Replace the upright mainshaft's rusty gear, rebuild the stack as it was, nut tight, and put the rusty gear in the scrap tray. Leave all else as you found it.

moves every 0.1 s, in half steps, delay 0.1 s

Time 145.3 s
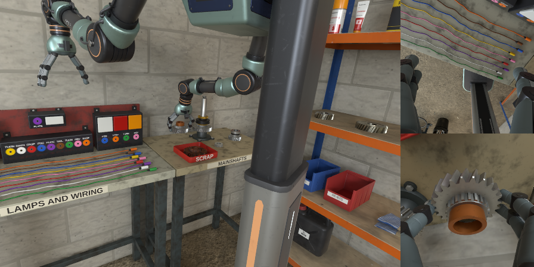C517 R478588556485594530407497464084t500449646i512549646m488549647e548519488 L384527465500600500560500580126t500575645i512426647m488426647e442495417

R503426501
R504428500
R505430502
R507428505
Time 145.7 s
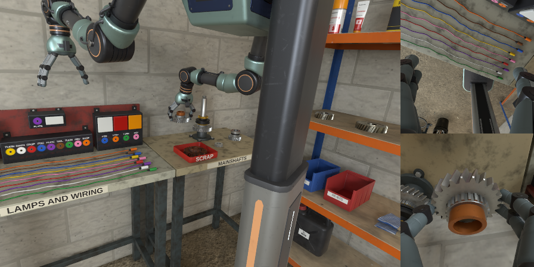C517 R478574556485594530407497464084t500449646i512549646m488549647e551518490 L384527465500600500560500580126t500575645i512426647m488426647e442495417

R508430507
R512428510
R516430512500498500500
R521430518
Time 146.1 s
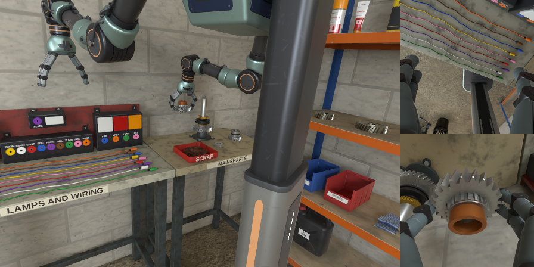C517 R480560558485594530407497464084t500449646i512549646m488549647e553517494 L384527465500600500560500580126t500575645i512426647m488426647e442495417

R529430525
R542432541
R553438553
R566452564
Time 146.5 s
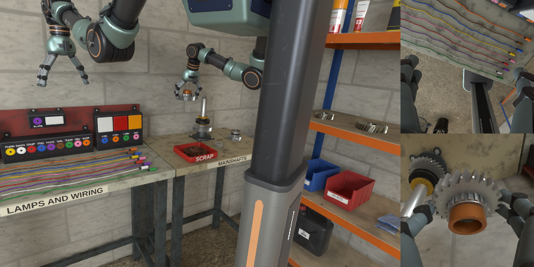C517 R486547565485594530407497463084t500449646i512549646m488549647e560512505 L384527465500600500560500580126t500575645i512426647m488426647e442495417

R572466571
R570482567500498500500
R565488563
R549494544
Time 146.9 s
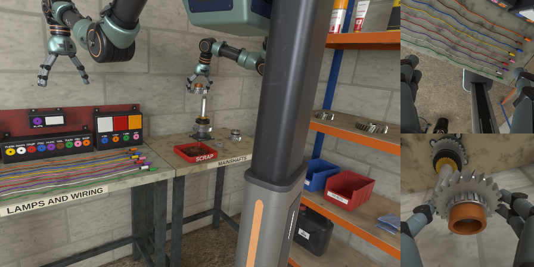C517 R500541581484594529408496462084t500449646i512549646m488549647e576499521 L384527465500600500560500580126t500575645i512426647m488426647e442495417

R533494528
R514494509
hold
hold
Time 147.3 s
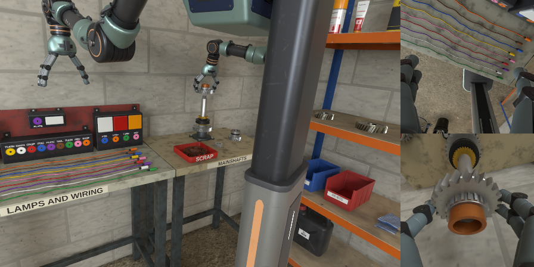C517 R508542588484594529408496462084t500448646i512549646m488549647e582492525 L384527465500600500560500580126t500575645i512426647m488426647e442495417

R502490495
hold
hold
R502488492
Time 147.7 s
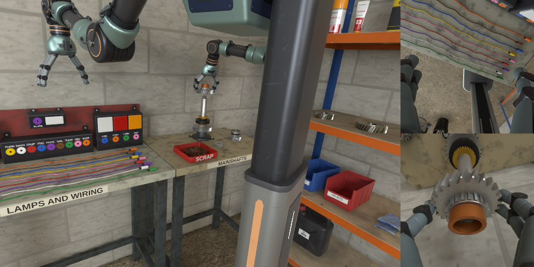C517 R508542588484594529408496462084t500448646i512549646m488549647e582492525 L384527465500600500560500580126t500575645i512426647m488426647e442495417

hold
hold
hold
R501502493
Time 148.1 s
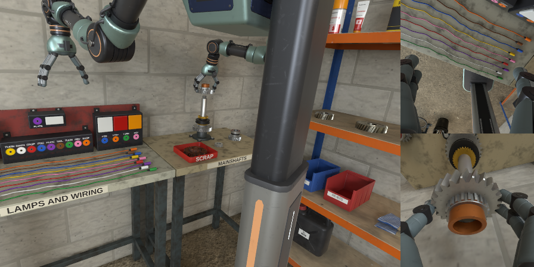C517 R508542588484594529408497462084t500448646i512549646m488549647e583492525 L384527465500600500560500580126t500575645i512426647m488426647e442495417

R501514493
R501522493
R499522494
R502522495
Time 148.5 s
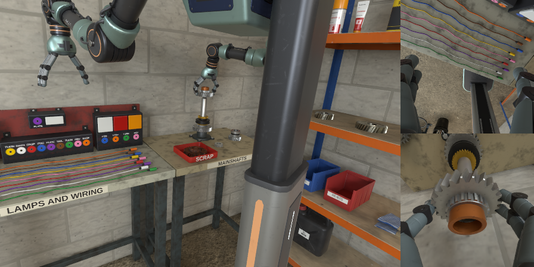C517 R508547588484594529408497462084t500448646i512549646m488549647e582494523 L384527465500600500560500580126t500575645i512426647m488426647e442495417

R502520495
R502520495
R501520493
R502518495
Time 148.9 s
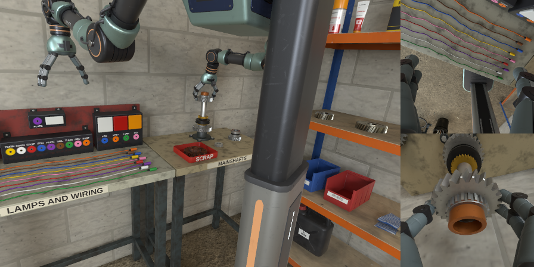C517 R508554588484594529408496462084t500448646i512549646m488549647e580498520 L384527465500600500560500580126t500575645i512426647m488426647e442495417

R502516495
R500512496
R502510495
R502512495
